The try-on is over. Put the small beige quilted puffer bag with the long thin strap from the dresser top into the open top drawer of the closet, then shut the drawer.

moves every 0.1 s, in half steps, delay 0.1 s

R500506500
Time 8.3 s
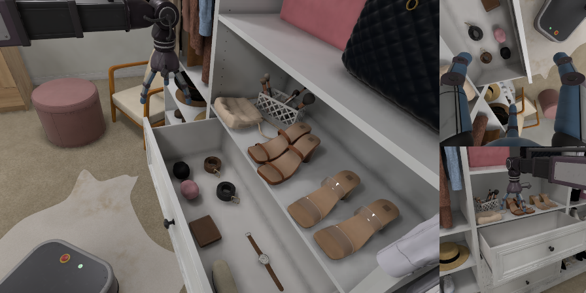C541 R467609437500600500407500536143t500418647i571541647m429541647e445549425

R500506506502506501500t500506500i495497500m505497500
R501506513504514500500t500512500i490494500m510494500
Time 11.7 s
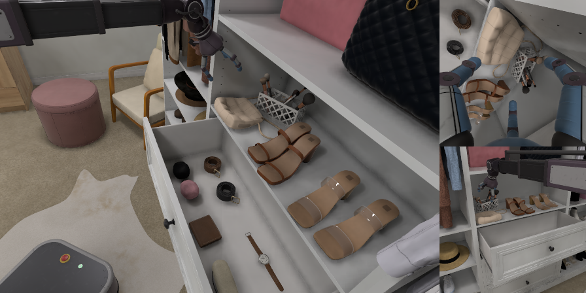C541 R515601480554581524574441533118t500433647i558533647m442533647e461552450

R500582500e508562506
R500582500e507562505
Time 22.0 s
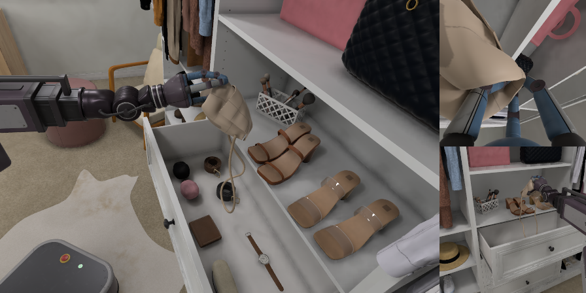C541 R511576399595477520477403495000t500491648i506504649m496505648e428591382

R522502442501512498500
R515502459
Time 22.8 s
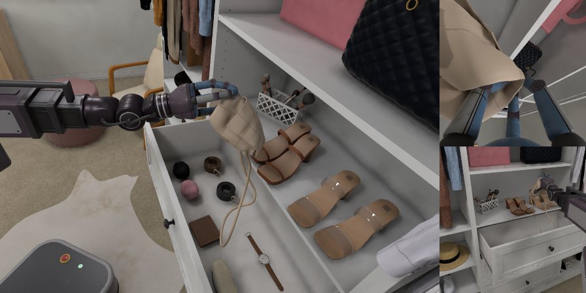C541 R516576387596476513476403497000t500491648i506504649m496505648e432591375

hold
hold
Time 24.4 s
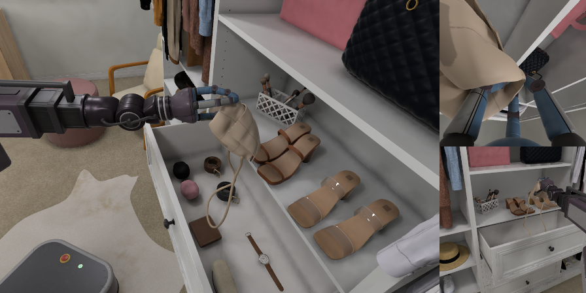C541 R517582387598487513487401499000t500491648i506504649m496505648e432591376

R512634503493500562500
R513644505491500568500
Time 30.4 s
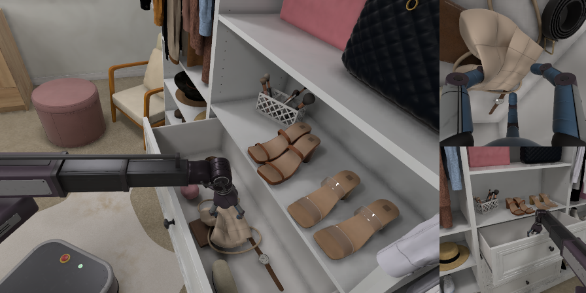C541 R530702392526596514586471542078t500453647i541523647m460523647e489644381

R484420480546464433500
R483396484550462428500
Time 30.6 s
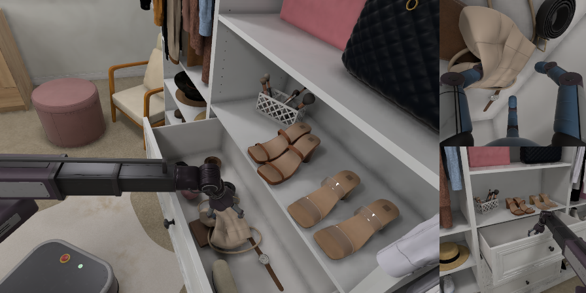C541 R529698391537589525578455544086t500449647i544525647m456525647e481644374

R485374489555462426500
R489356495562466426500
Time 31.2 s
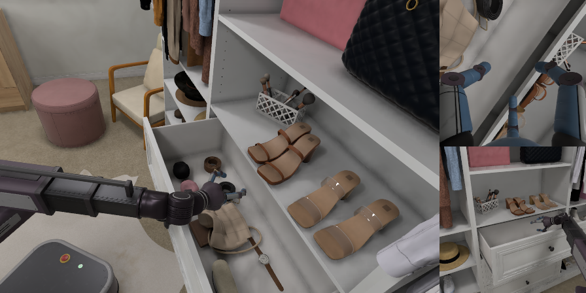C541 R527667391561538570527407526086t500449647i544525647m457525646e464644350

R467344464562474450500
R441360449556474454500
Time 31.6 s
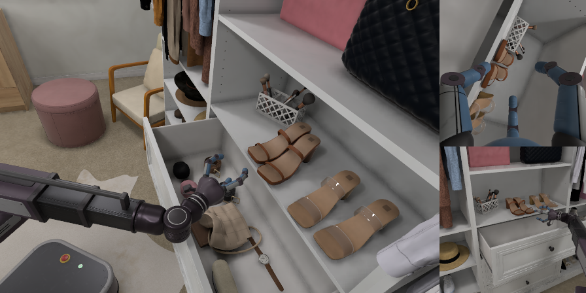C541 R523641387555496583500400495086t500449647i544525647m457525646e464644340

R364464417518476488500
R356484415509476493500
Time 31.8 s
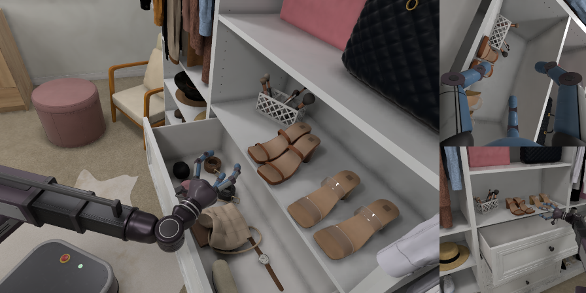C541 R515634381549484586493401485086t500449647i544525647m457525646e460644334

R351496416503476497500
R351504416501476498500
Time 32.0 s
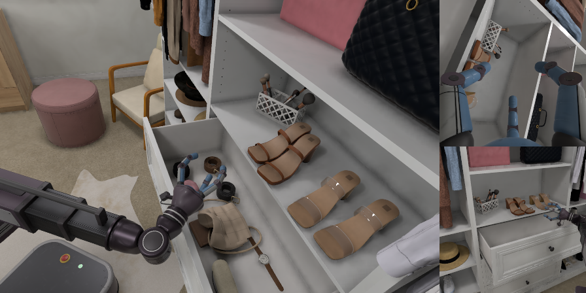C541 R503631374543480588491402482086t500449647i544525647m457525646e453644327

R349506415500476500500
R351512416499478502500
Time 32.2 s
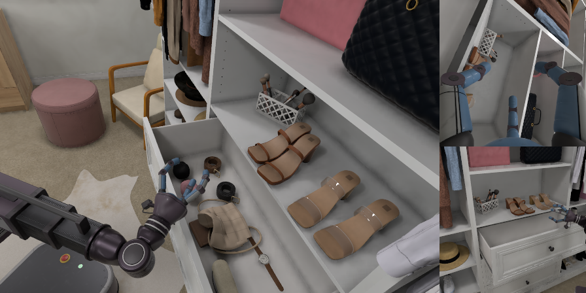C541 R492631368538479590492402481086t500449647i544525647m457525646e445644321

R362532425488484508500
R382562440476490516500
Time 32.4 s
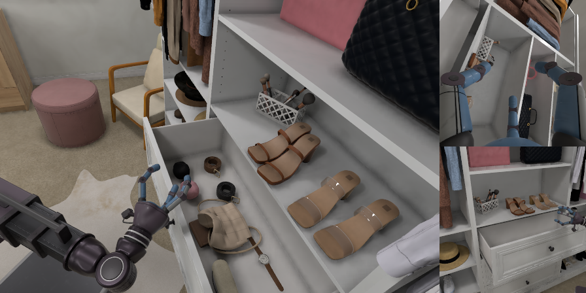C541 R480631361533479592493402480086t500449647i544525647m457525646e437644315

R426600469459504526500
R472634495445516533500
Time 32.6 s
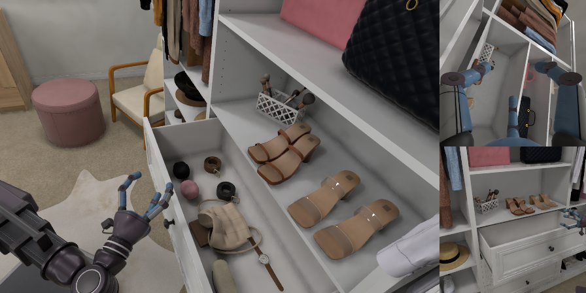C541 R470634355531484594496401484086t500449647i544525647m457525646e429644310

R506658507434524537500
R520670504429530540500
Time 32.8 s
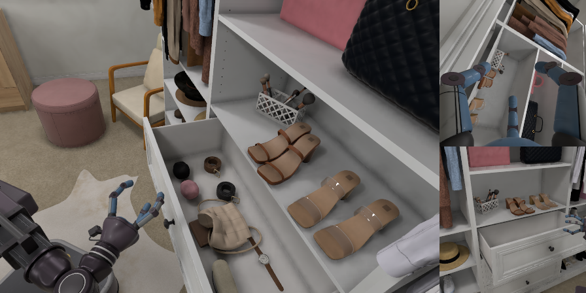C541 R466643354534499594504400497086t500449647i544525647m457525646e423644309

R517674490425532540500
R509670473423536539500
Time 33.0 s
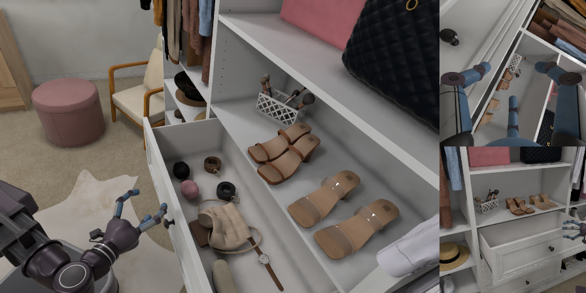C541 R467655355540520590514402515086t500449647i544525647m457525646e421644312

R497656460425534538500
R490636452433532535500
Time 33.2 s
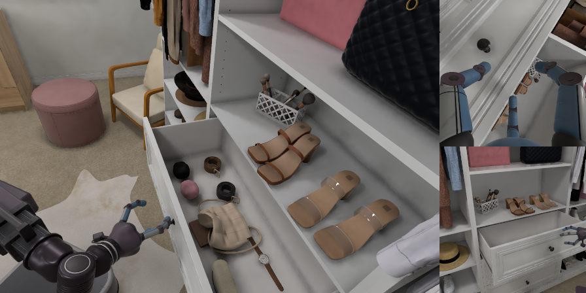C541 R469669353544542580527409532086t500449647i544525647m457525646e419644316

R486604455447526528500
R486572466461518520500
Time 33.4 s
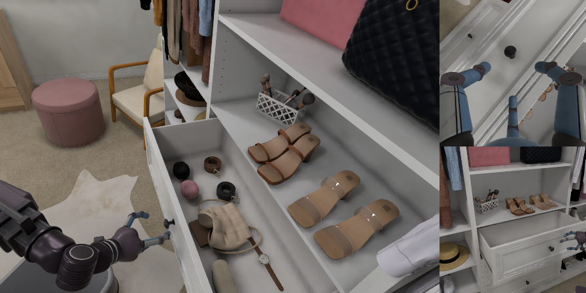C541 R468680349546560566539420546086t500449647i544525647m457525646e418644320

R490544478476510511500
hold
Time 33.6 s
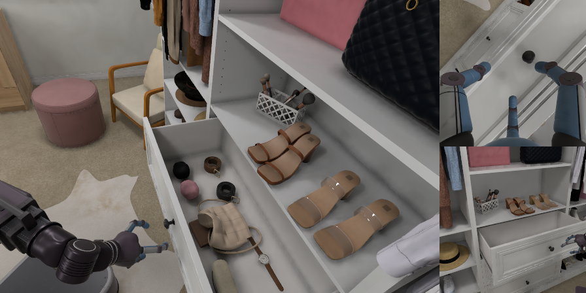C541 R467687346545570555547429552086t500449647i544525647m457525646e417645323

R500514496495502502500
hold
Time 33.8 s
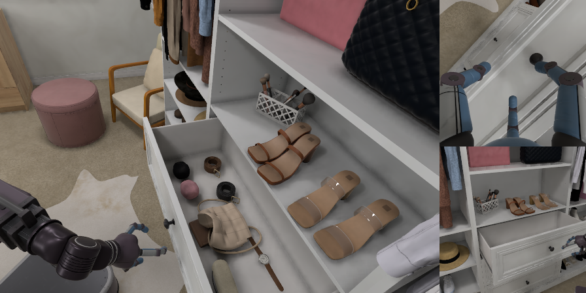C541 R467689345544574551549432555086t500449647i544525647m457525646e416644324

R500508500
hold
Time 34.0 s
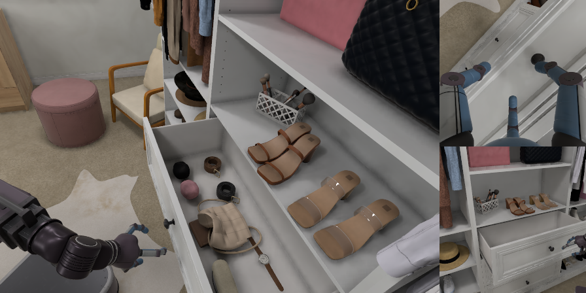C541 R467689344544574550550433555086t500449647i544525647m457525646e416644324

R501506503500502500500
R509506504500508500500
R520506509500518500500
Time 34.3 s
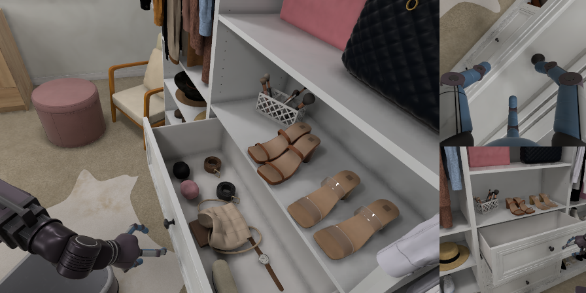C541 R467689344544574550550433555086t500449647i544525647m457525646e416644324

R536506513500534500500
R549506517500550500500
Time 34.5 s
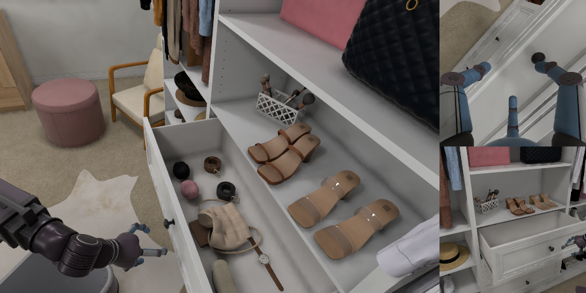C541 R468689345546574548552433554086t500449647i544525647m457525646e417644325

R559506520501558498500
R561504519501558498500
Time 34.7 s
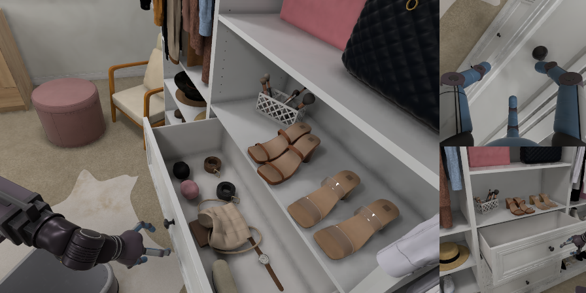C541 R471689346551575543558433547086t500449647i544525647m457525646e417644329

R564504523501542498500
R571504528
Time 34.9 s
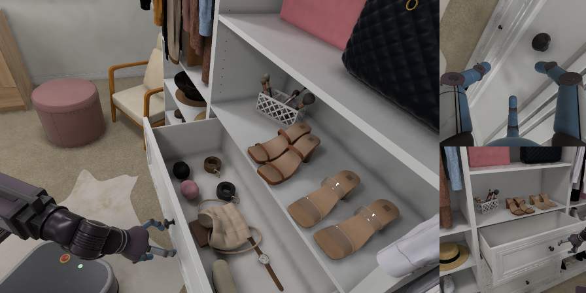C541 R476690347557575534564433537086t500449647i544525647m457525646e417644334

R587504537
R602504545498504499500
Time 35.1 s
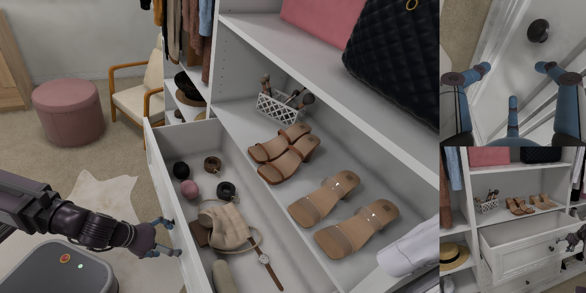C541 R482689349561574529567433531086t500449647i544525647m457525646e420645338

R621506553i499504500
R630506557m498506502
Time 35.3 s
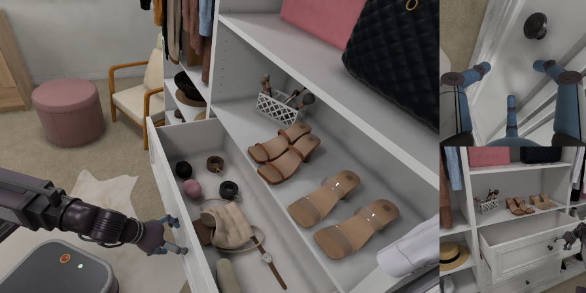C541 R488689352561574528568433530083t500449647i545521646m457521646e426645340

R632506558500500500500i499505501
R632506558i499506501m498507501
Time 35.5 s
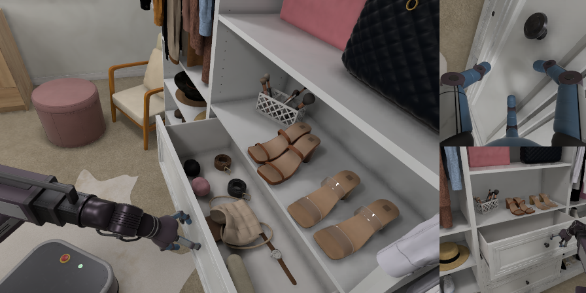C541 R497689356561574527568433531083t500449647i545521646m458521646e435644344

R632506558i499507501m498508501
R632506558i499507500m497508500
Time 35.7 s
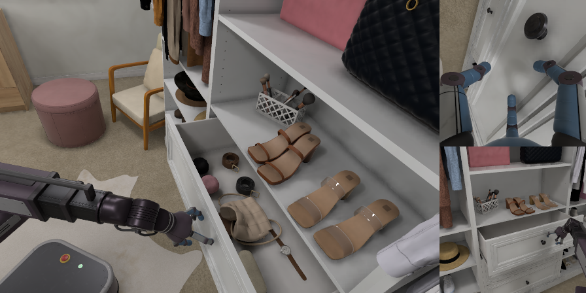C541 R507689360561574527568433530083t500450647i544522646m458522647e445644347

R632506558i499507500m497508500
R632506558i499507500m497508500
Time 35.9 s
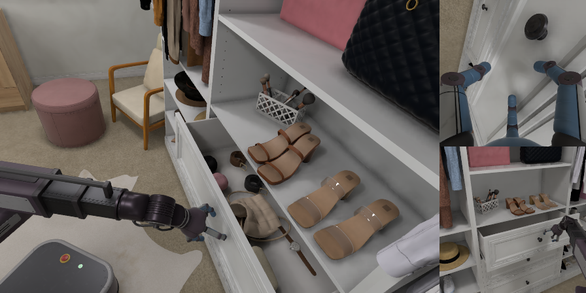C541 R517689365561575527568433530083t500450647i544523647m457523647e455644350

R628504556i499507500
R621504553m497508500
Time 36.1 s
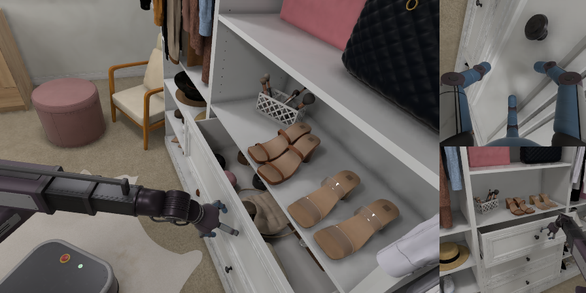C541 R527689369561575527568433530084t500450647i543524647m457524647e464644354

R606504547i500507500m496508500
R590506540
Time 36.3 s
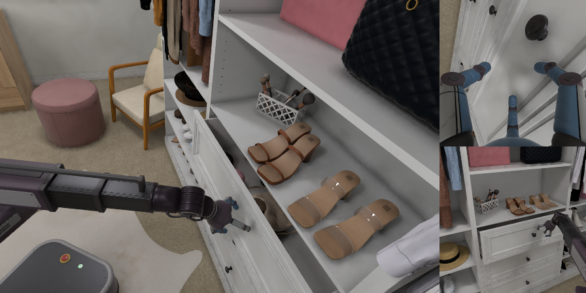C541 R536689373561575527568433530084t500450647i543525647m457525647e474644358

R566506528i501505500m497506499
R546506519
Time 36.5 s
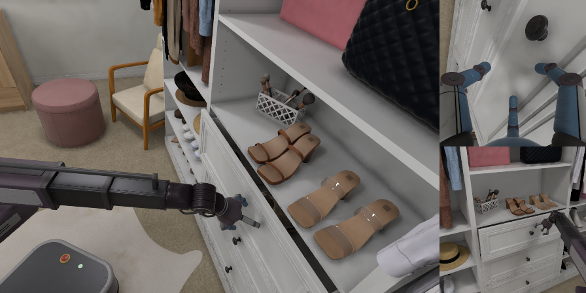C541 R544689377561575527568433530086t500450647i542527647m456527647e481644360

R530504511i502503500m498504499
R518504508i502502500m498502500
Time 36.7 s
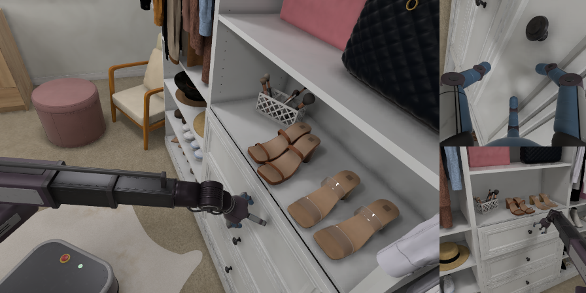C541 R548689379561575527568433530087t500450647i542528647m455528646e485644362

R513506505i502502500m499502500
R511506505i502502500m499502500
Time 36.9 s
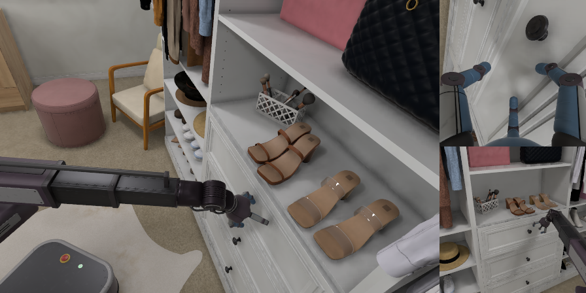C541 R549689379561574527568433530087t500450647i543527647m455528646e487644362

R509506504i502501501m499501501
R509506504
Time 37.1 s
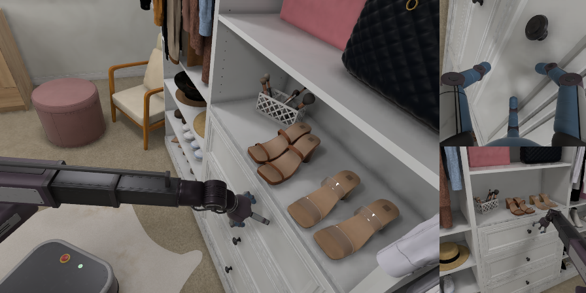C541 R550689379561574527568433530087t500450647i543527647m455528646e487644363

R509506504i503501500m499501501
hold
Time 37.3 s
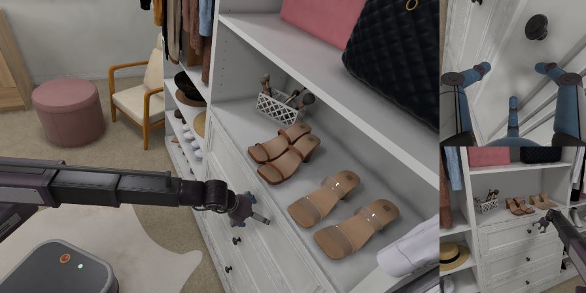C541 R550689380561574527568433530086t500450647i543526647m456527647e488644363

R507508503m499501500
R507508503
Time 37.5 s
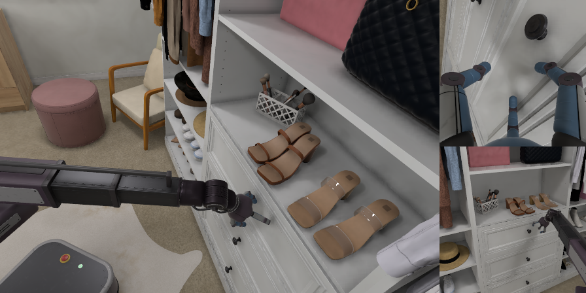C541 R551689380561574527568433530086t500450647i544526647m456526647e488644363

R509508504m499501500
hold
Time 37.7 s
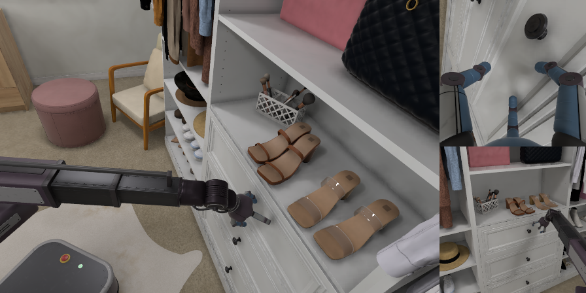C541 R551689380562574527568433530086t500450647i544525647m456526647e488644363

R509508504
hold
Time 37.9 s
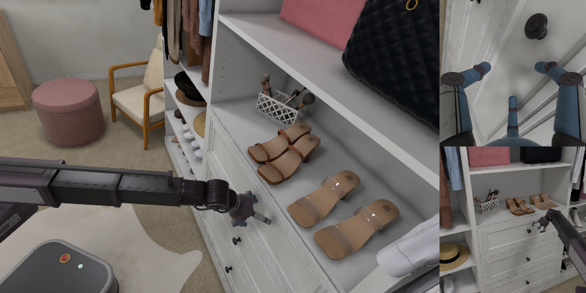C541 R552689380562574527568433530086t500450647i544525646m456525647e489644363

R509508504
Rm500502500
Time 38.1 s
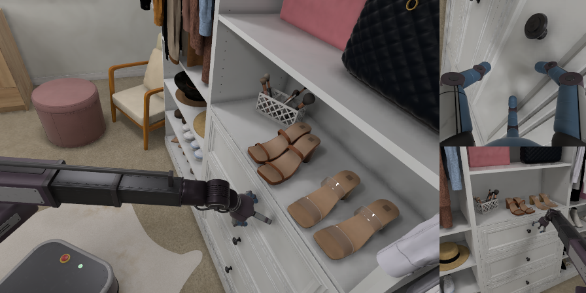C541 R552689380561574527568433530086t500450647i544525646m456525647e489644363

R509508504
hold
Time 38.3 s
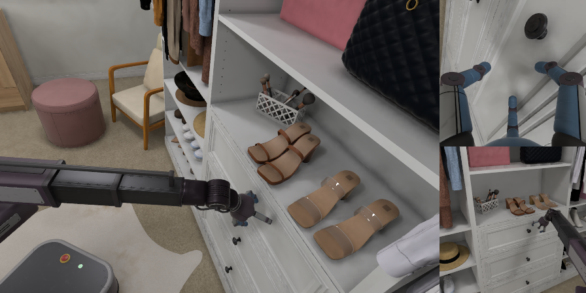C541 R553689380561574527568433530086t500450647i544525646m456525646e490644363

hold
R507508505i501503501
Ri501504501
Rm500503501
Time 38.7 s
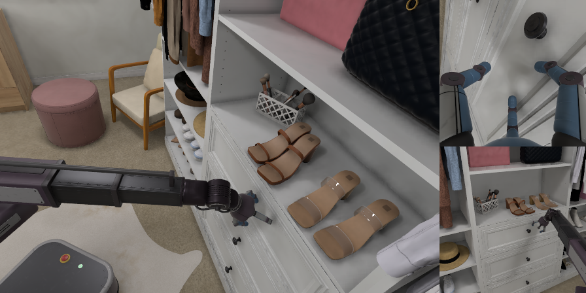C541 R553689380562574527568433530085t500450647i544524646m456524646e490644363

Ri501505501
Rm500504501
R504510502
R489510495
R469510487i501506500
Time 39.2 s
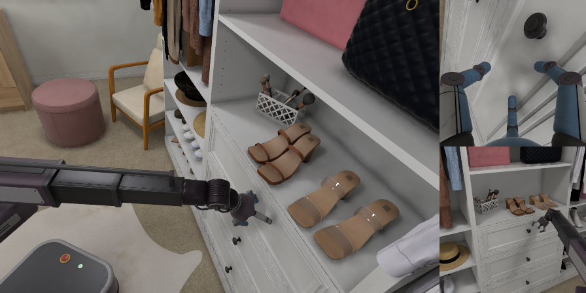C541 R553689380562574527567433530085t500450647i544524647m456524647e490644363

R431508469
R396506454i500500499m500499500
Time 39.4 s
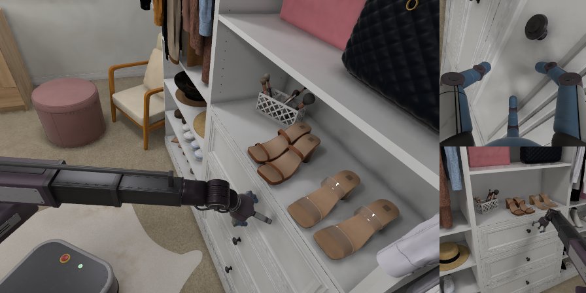C541 R552689380561574527568433530087t500450647i544527647m456527647e489644363

R374506443i499497500
R373506442i499496500m500498499
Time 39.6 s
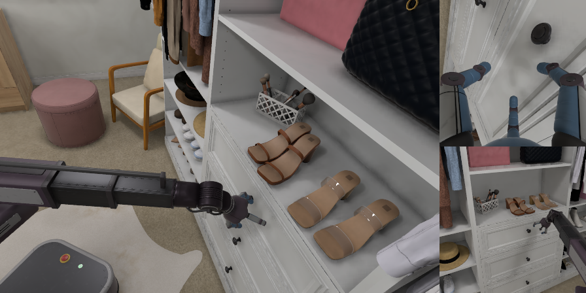C541 R545689377561574527568433530088t500450647i545529647m456528647e482644361

R392506452
R420506464
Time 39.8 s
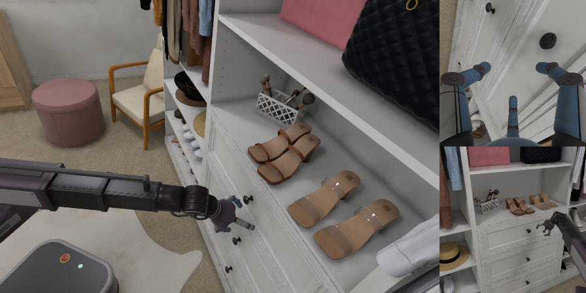C541 R534689372561574527568433530087t500450647i544527647m456526647e472644357

R452508480
hold
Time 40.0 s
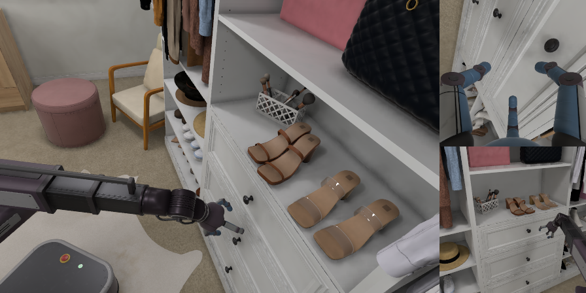C541 R527689369561574527568433530086t500450647i544525647m456526646e464644354

hold
hold
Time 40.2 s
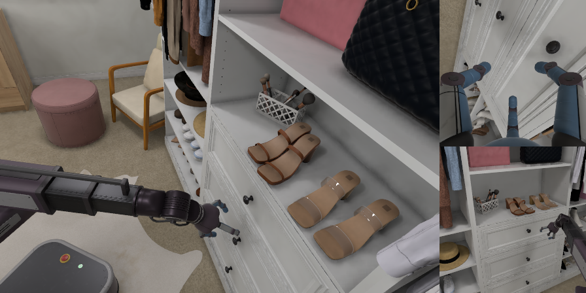C541 R524689368561574527568433530086t500450647i544525647m456526646e462644353

hold
R500506500
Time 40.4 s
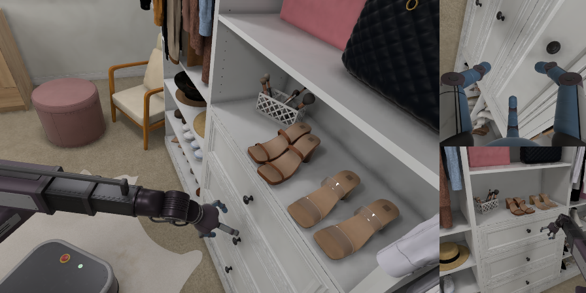C541 R524689368561574527568433530086t500450647i544525647m456526646e461644353

hold
hold
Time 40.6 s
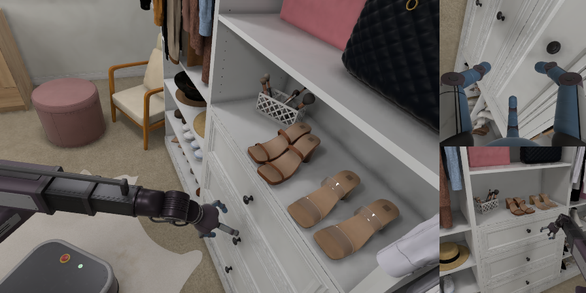C541 R524689368561574527568433530086t500450647i544525647m456526646e461644353

hold
R500506500
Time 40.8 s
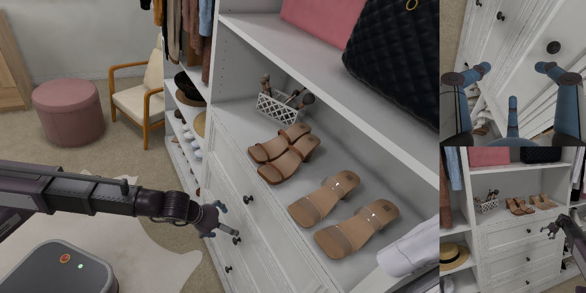C541 R524689368561574527568433530086t500450647i544525647m456526646e461644353

hold
hold
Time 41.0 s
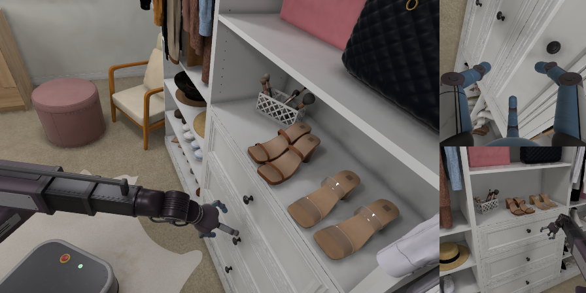C541 R524689368561574527568433530086t500450647i544525647m456526646e461644353

done
